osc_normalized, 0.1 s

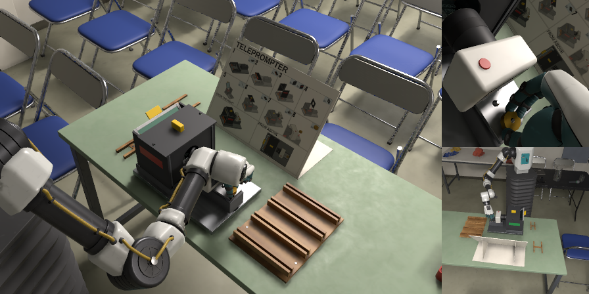R 455 -443 92, 0 0 -100, 99 16 0, 19, tips 14 29 124, 24 63 125, 6 63 125, -10 42 57, -22 41 52. Base. Camera -333 -744 1067, 66 28 -69, 40 -92 0

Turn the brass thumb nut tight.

[0.000, 0.000, 0.000, 0.001, 0.000, -0.076, 0.93, 0.000, 0.000, 0.000, 0.000, 0.000, 0.000, 0.000, 0.000, 0.000, 0.001, 0.006, -0.006, 0.000, 0.000, 0.000, 0.000, 0.000, 0.000]
